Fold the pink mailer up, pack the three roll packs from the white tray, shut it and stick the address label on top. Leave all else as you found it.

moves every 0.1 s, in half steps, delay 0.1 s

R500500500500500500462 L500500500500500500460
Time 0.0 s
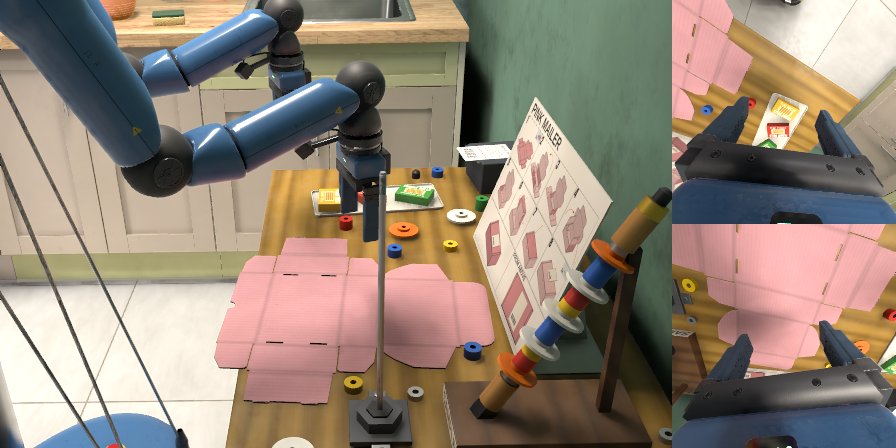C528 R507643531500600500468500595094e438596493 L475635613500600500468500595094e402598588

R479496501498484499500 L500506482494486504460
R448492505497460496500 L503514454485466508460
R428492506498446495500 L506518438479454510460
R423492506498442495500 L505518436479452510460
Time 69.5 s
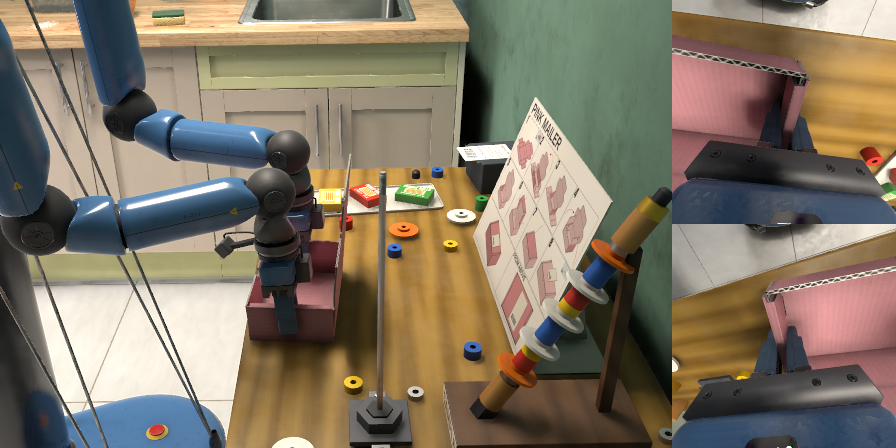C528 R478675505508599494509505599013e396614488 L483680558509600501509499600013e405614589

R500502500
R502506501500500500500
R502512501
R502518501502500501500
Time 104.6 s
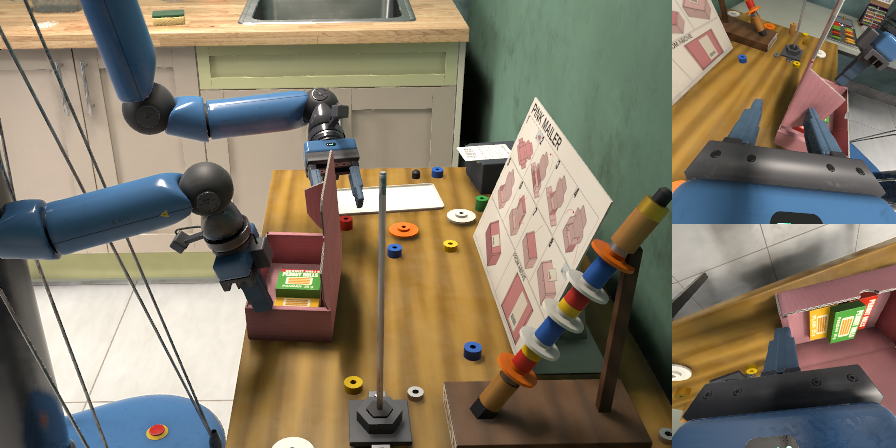C528 R469664505528595514510483598000e374614483 L500645554509549413401499489059e415613595

L502492470514532503500
L504494469513532502460
L504496473504522502460
L501500480494510504460
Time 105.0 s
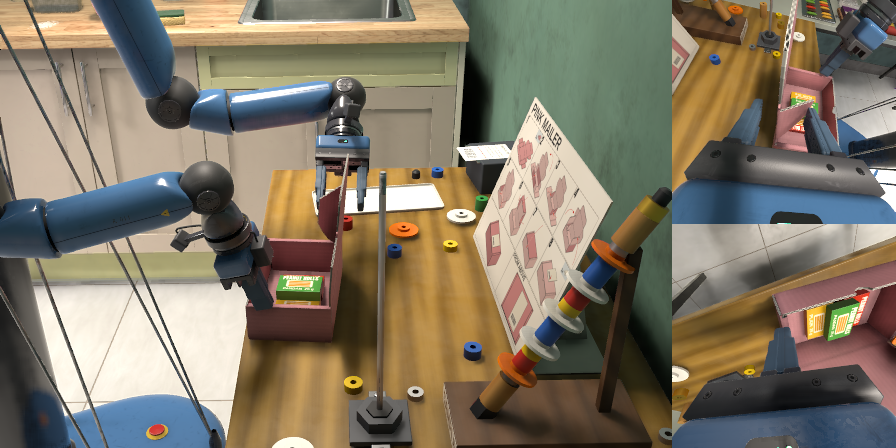C528 R469664506528595515509482598000e374614483 L499644549490555417401498510052e426610594

L501502485487504504460
L500502487484502505462
L500502487484502505500
L500502487486504506500
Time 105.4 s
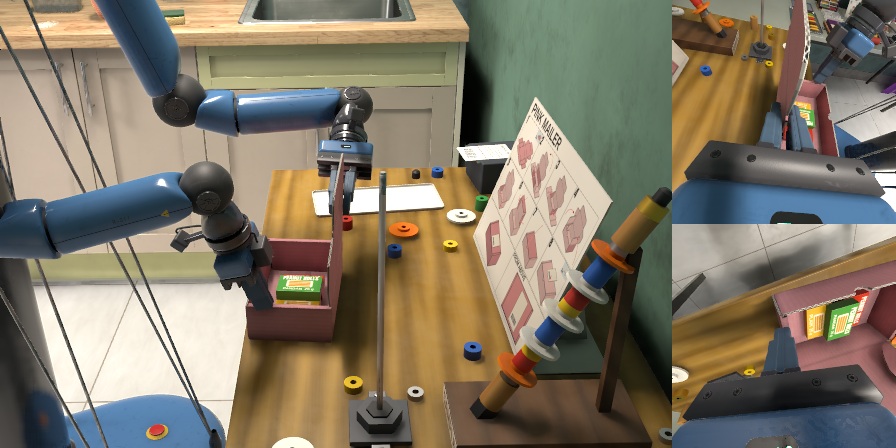C528 R469664506528595515510482598000e374614483 L499644546486546412401496514009e428610594

L500502491491502504500
hold
L500504496
hold
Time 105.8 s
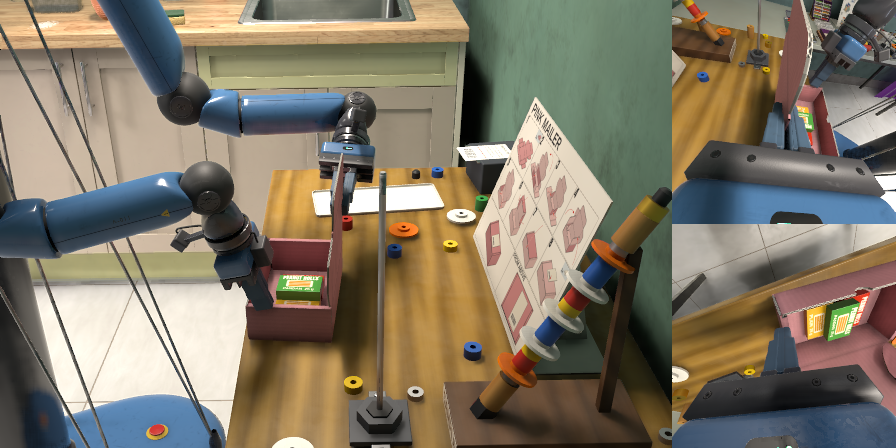C528 R469664506528595515510482598000e375614483 L499643546484543411401495516008e429609594

hold
R507486486500500500500
R513454473506500501500
R525444463525498504500
R528456458545496504500
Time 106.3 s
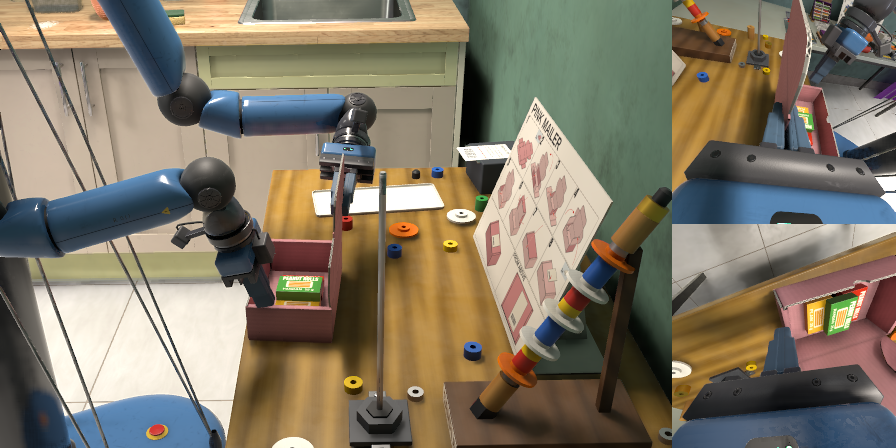C528 R471658502527594520509477597000e377614485 L499644546484542411401495516008e429609594

R534462450555496505500
R542460443555494505500
R554464444546494503500
R567472455533496501500
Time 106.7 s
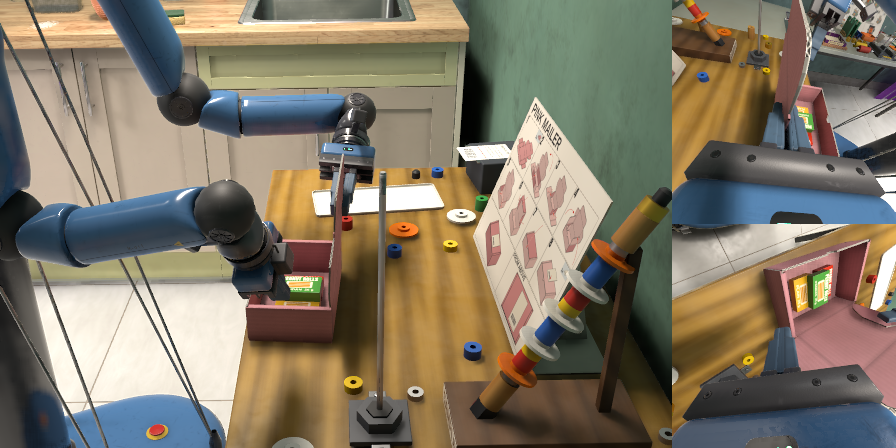C528 R479649491522580556507442581000e394614483 L499644545484542411401495515008e429609594

R587482469517500502500
R595490485
R577494516500500500500
R547498546
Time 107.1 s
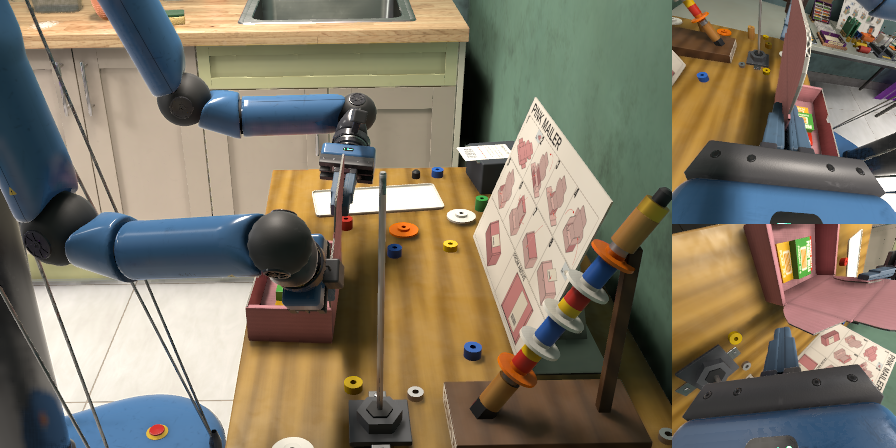C528 R498646486520573565507433574000e413611476 L499644545484542411401495515008e429609594

R505500547
R471498532
R451498518
R445500513
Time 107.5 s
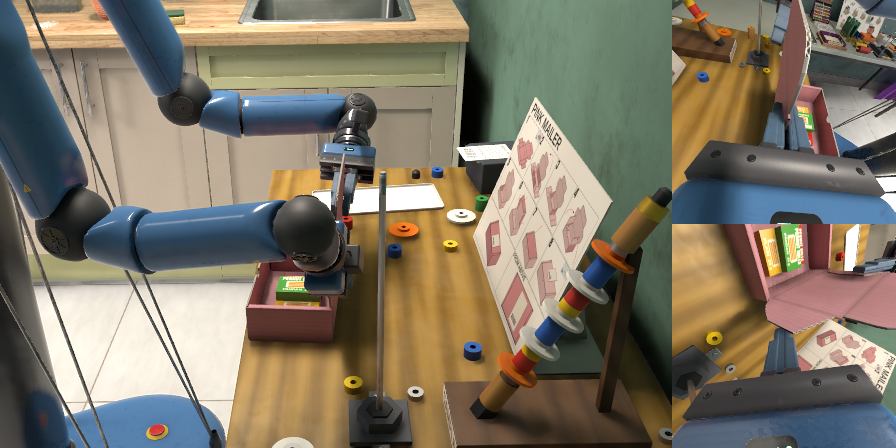C528 R497645494521574564507433574000e407612479 L499644545484542411401495515008e429609594

R447500521
R452500534
R463500548
R474502552 L502504501501494498500
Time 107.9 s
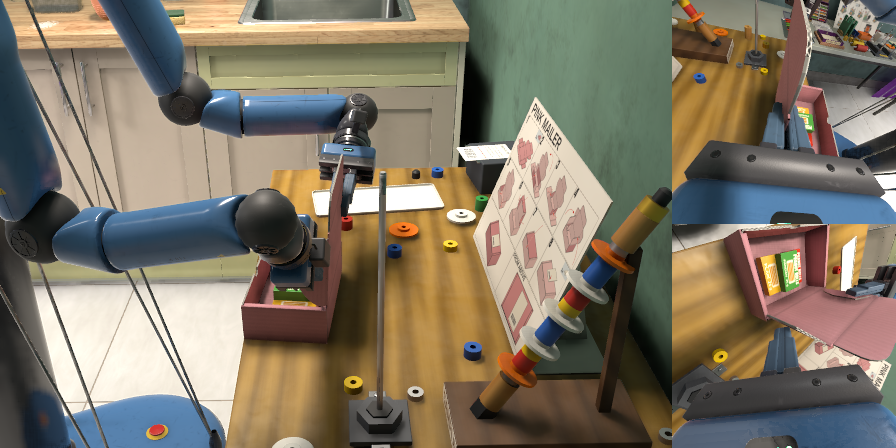C528 R486645500521574564507433574000e397614483 L498644545482542411402495517008e430609594

R478508536 L490504502497494483500
R475514514 L477506502496496467500
R473518505 L470508503496496458500
R476520504 L470512503495496457500
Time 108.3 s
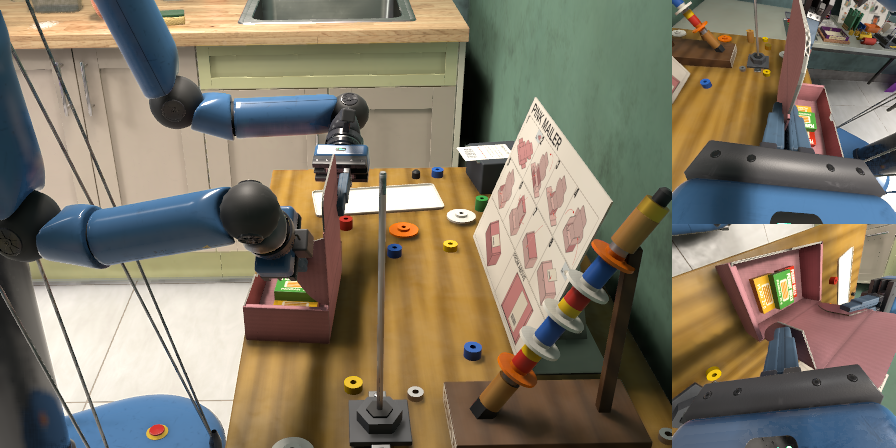C528 R481647506521574564507433574000e391615484 L495644545490542410402511516008e420612594

R479522503 L470514503495498457500
R481524502 L471518504494498459500
R484526501 L472520502494498459500
R486528502 L474524503495498457500
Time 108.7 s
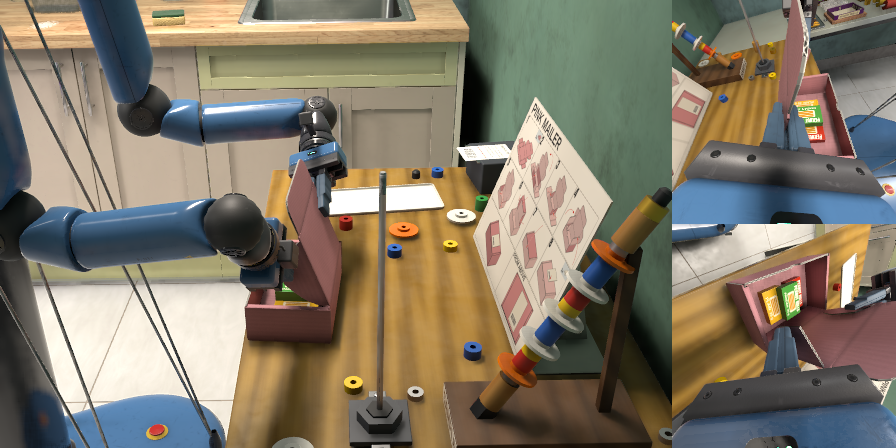C528 R476652507521573565507433574000e386615485 L488646546504540408411542515008e406614593

R487528503 L477526502495498457500
R487520500497502501500 L479526501496498462500
R483472485481506493500 L488520501498498477500
R475420474462510486500
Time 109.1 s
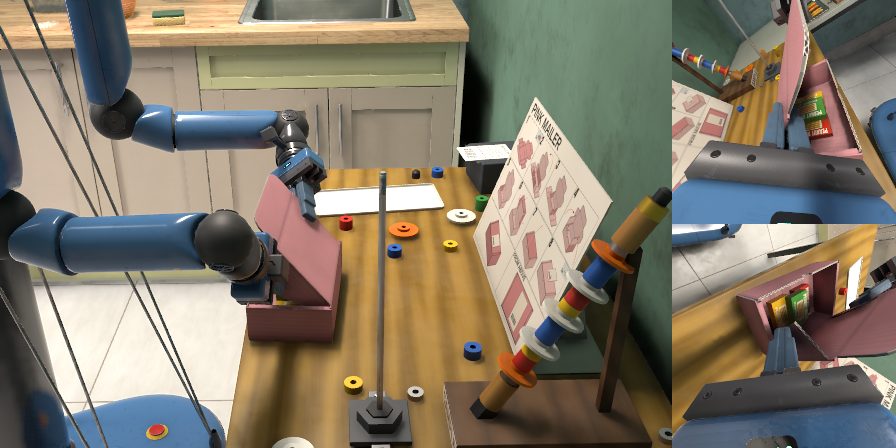C528 R473656506522575562508435576000e380614486 L483649547516534407427567513008e396615592

R467400490454514484500 L499510502499500493500
R466404519454514484500 L497514501499500488500
R474426552464510487500 L497514501499500488500
R481452578474506489500 L499512502499500488500
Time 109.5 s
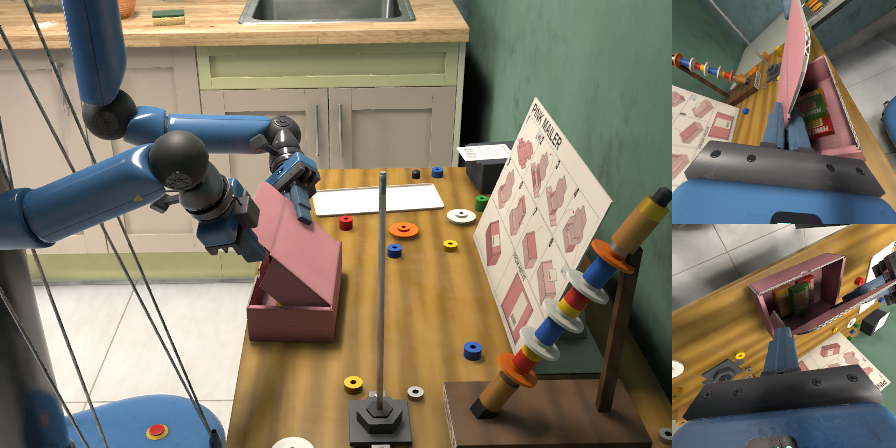C528 R465636507537587533509462592000e369613483 L482651547518532407432572512008e394615592

R487470589478502491500 L499514502499500488500
R489480593479502492500 L499514502497498487500
R495494587485502495500 L498514504498498486500
R504514573492500498500 L498516504498500486500
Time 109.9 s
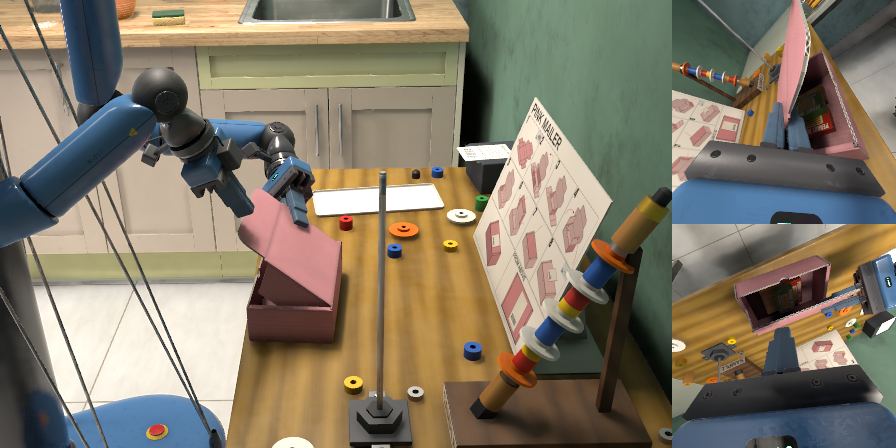C528 R462630526544588517510477597000e378614478 L481652547521529407440579511008e392615592

R513530560 L501512503499500488500
R515538555
R508544542 L504506500
R495552524
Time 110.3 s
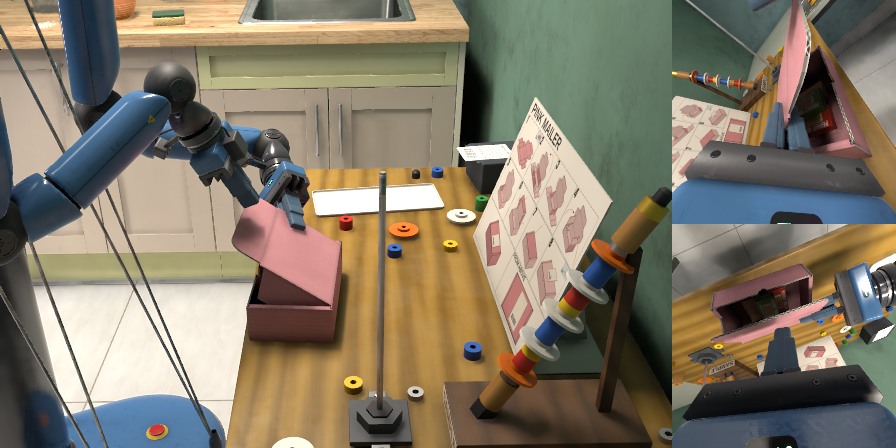C528 R464636539544589514510479597000e383615481 L480654547523527407445583511008e391614591

R491558509
R499564502
R516564499
R536556495
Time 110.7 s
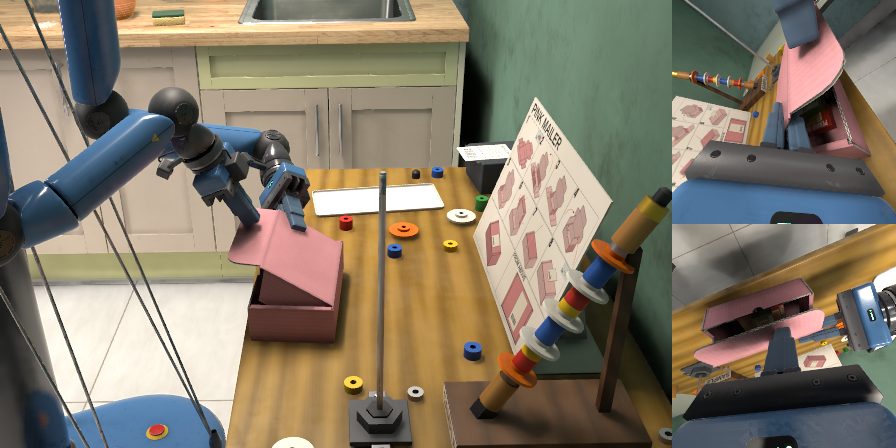C528 R463649541544589515509479597000e381614479 L480654547523527407446584511008e391615591

R540540495
R527524495
R513510497
hold
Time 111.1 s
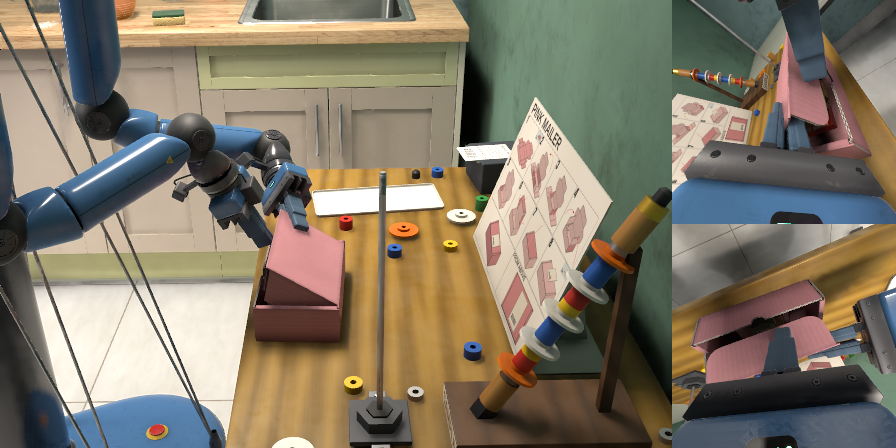C528 R468656540543589515509479597000e382614480 L481654547525527407446583510008e391615591

hold
R506508501501498498500 L491508500499502493500
R506520501501496498500 L488514501499502484500
R505520498499496497500 L486518502498502481500
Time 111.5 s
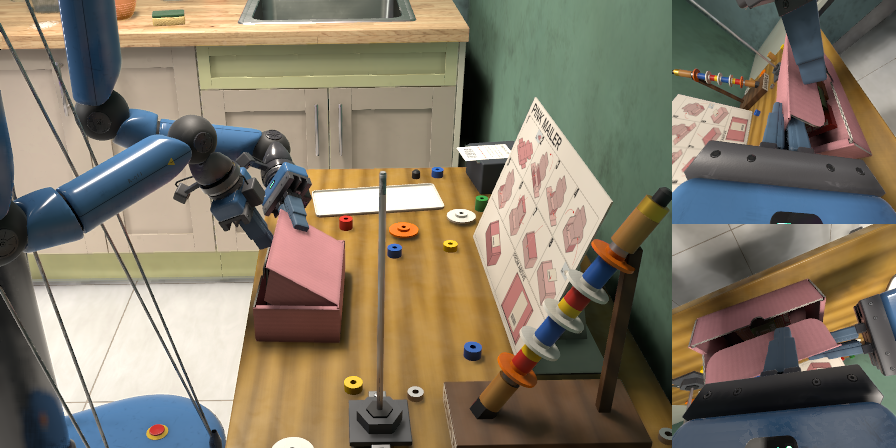C528 R468658540543589516508479597000e382614480 L481655547526526407450586510008e390614591

R504514500 L486520502498504481500
R503512499 L487522500498504481500
R504510500 L488520501500502482500
R506506501 L490514502501502489500
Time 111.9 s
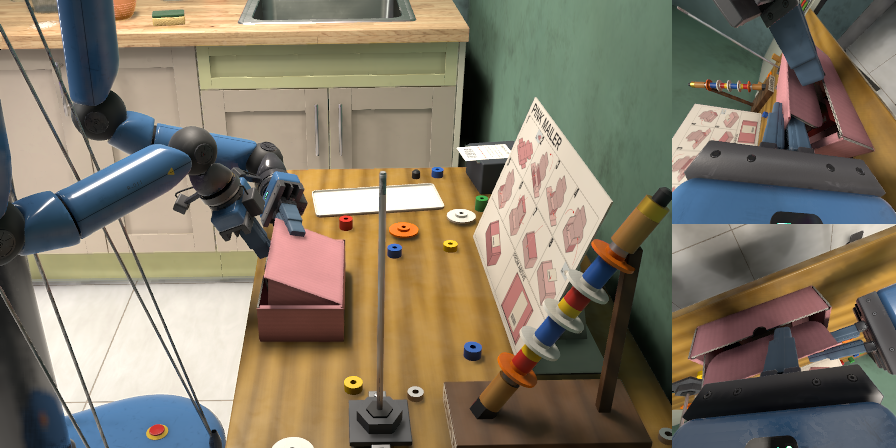C528 R467661540543589516507479598000e381614480 L480658547530520407464593508008e390614591

R502498496
R480490477500500500500
R459486453 L493506501
R463488430499500502500
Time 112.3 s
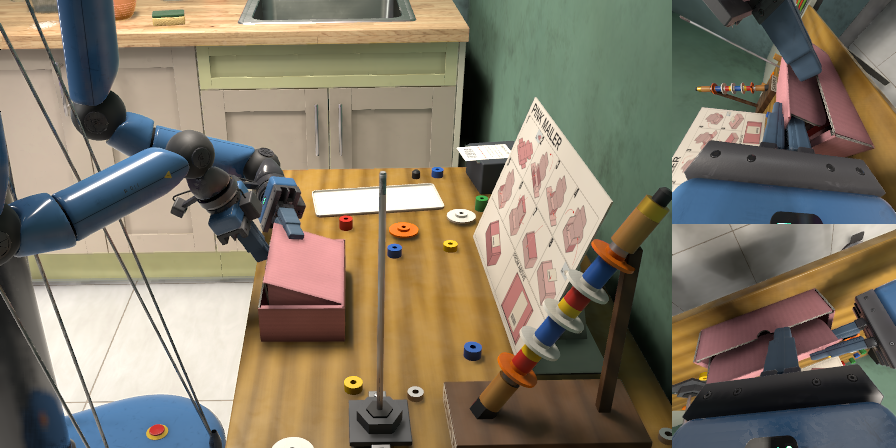C528 R465661537543589516507480598000e376614476 L479659547530519407467594508008e390614591

R480494414497498505500
R493496407498498508500
R496498409498500508500 L496504500
R498498410496500507500
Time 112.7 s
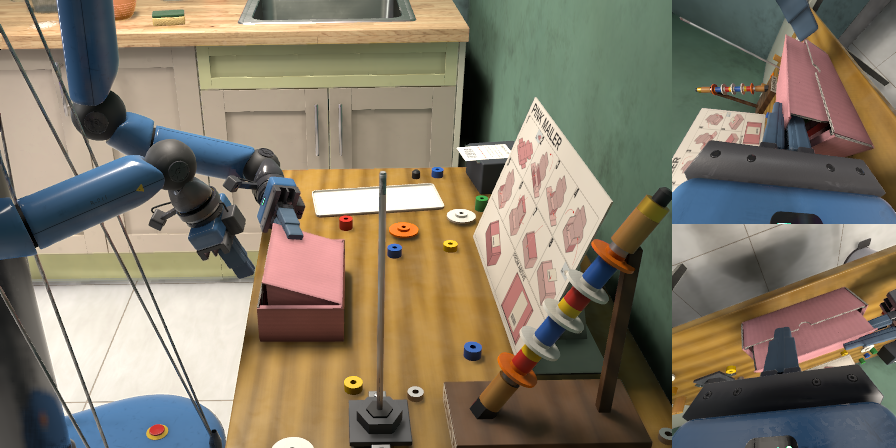C528 R460660518538591516507481598000e365611475 L479659547530519406467594508008e390614591

R505498413496498509500
R535498435498498513500
R559496462501498516500
R546496483501498512500
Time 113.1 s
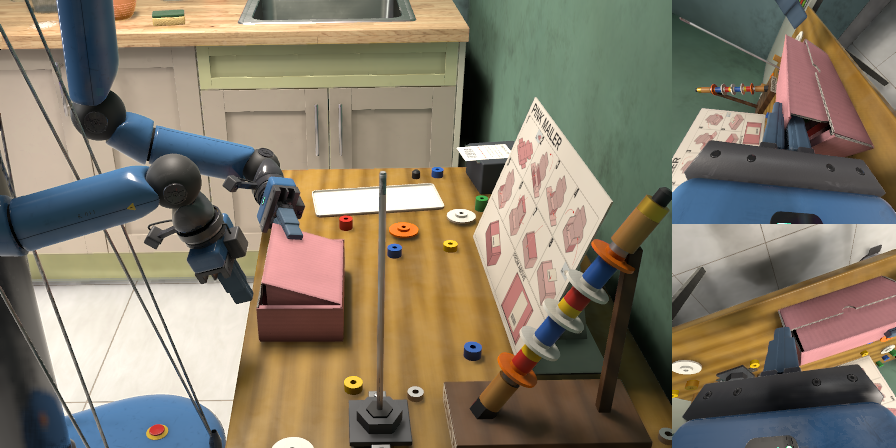C528 R465659502531594515507482598000e371613483 L479659547530519407467594508008e390614591

hold
R502500501
hold
R504502502
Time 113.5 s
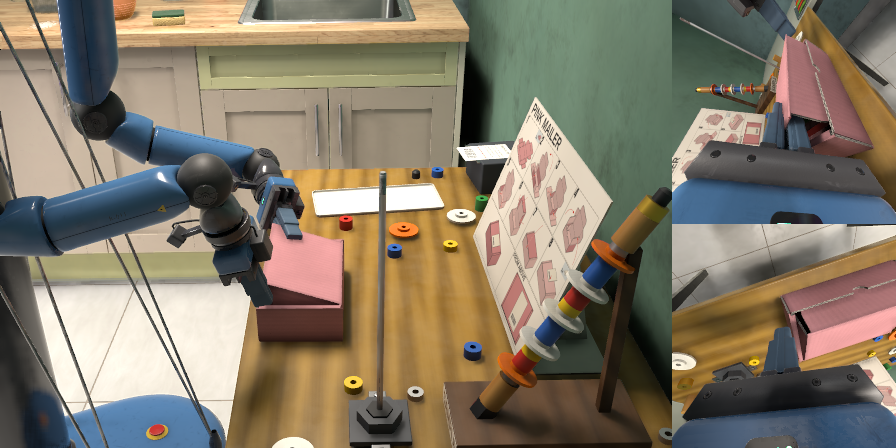C528 R469659501527595516507482598000e374614484 L479659547530519406467594508008e390614591

R520518510499496502500
R533534519499492502500
R526534515500494500500
R508528506 L498504499501502503510
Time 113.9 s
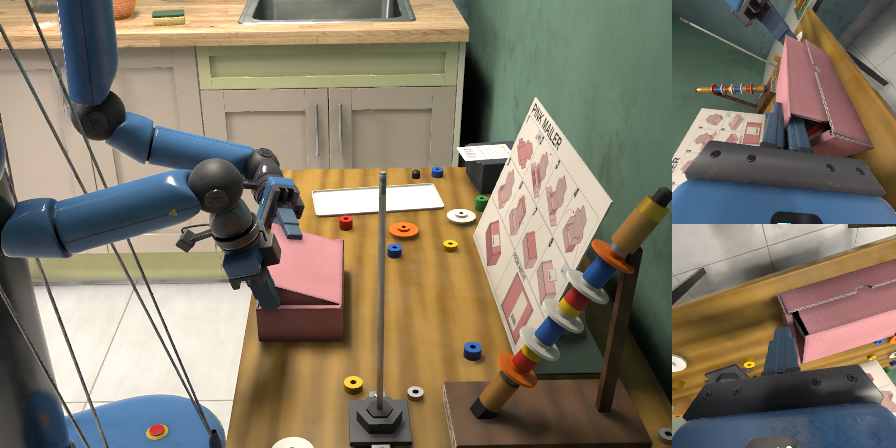C528 R474664504526595516503483598000e380614484 L479659547530519406467594508008e389614591

R500518500 L498504499501502503509
hold
hold
hold
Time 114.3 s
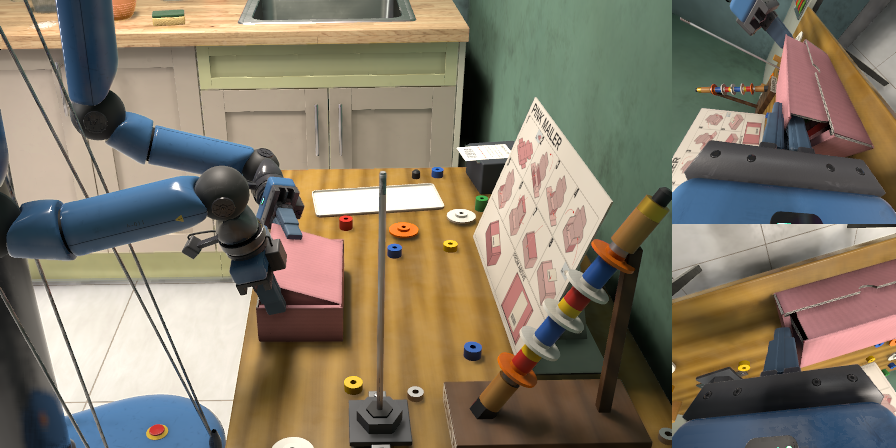C528 R474665504527595517503482598000e379614484 L478659547530519406467594508017e390614591

hold
L502500505
L505500530
L510500556
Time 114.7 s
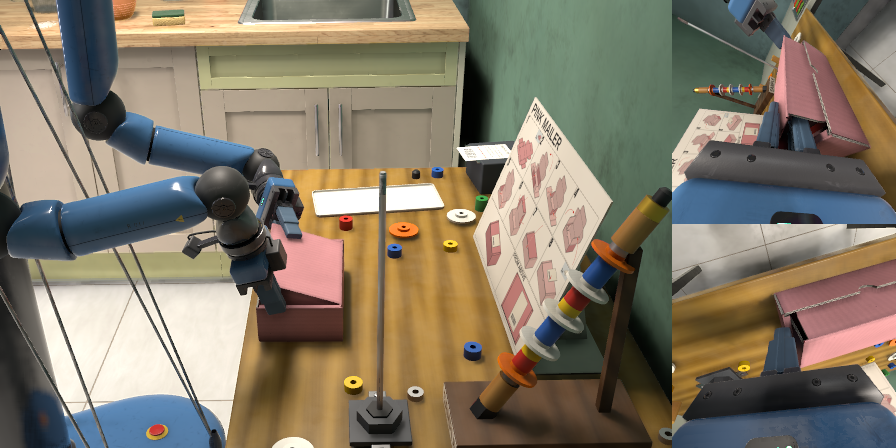C528 R474665504527595517503482598000e379614484 L478660548529519406466594509017e391614591

L514500576
L518500580
L513500551
L505500516
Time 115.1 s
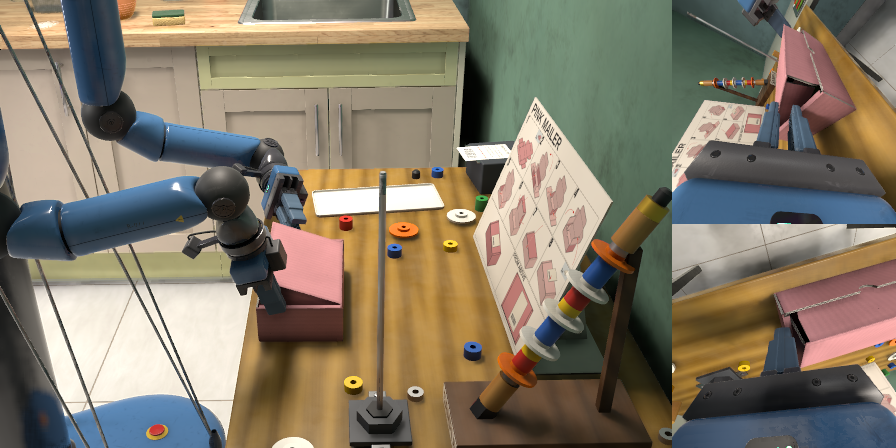C528 R474665504527595517503482598000e379614484 L481659564529519406466594509017e397615592

hold
L503500499
hold
hold
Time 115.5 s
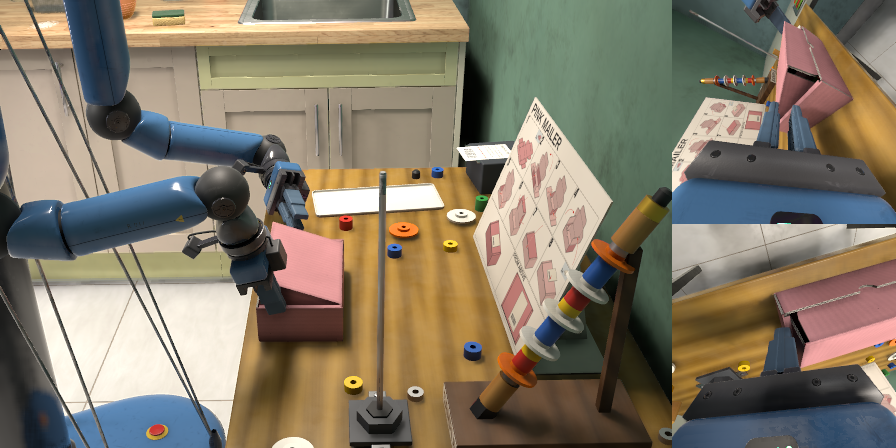C528 R474665504527595517503482598000e379614484 L481659565529519406466594509017e397615592

L504502500
L505502498
hold
hold
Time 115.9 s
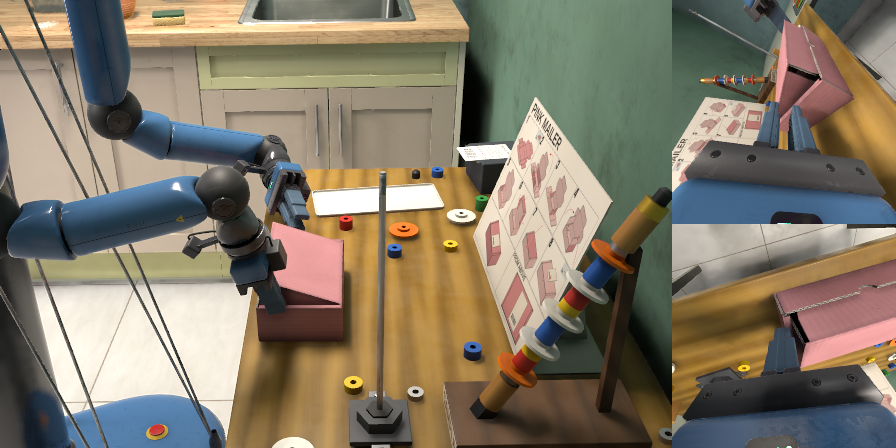C528 R474665504527595517503482598000e379614484 L481659564529519406466594509017e397615592

hold
L499478506519510485483
L495454511537518471500
L493446510543520468500
L494450504542520470500
